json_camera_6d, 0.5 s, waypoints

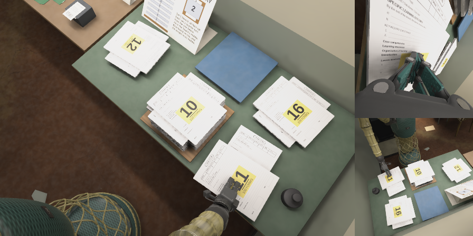R 234 274 1049, 46 -32 83, 35 -80 -50, 0. Base. Camera 1160, -7 -35 -93
{"arm": {"position": [0.234, 0.274, 1.049], "rotation": [-0.819, -0.515, 0.254, 0.346, -0.796, -0.497], "gripper": 0.000}, "base": [0.000, 0.000, 0.000]}

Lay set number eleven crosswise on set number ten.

{"arm": {"position": [0.206, 0.291, 1.013], "rotation": [-0.818, -0.515, 0.257, 0.320, -0.778, -0.540], "gripper": 0.020}, "base": [0.000, 0.000, 0.000]}
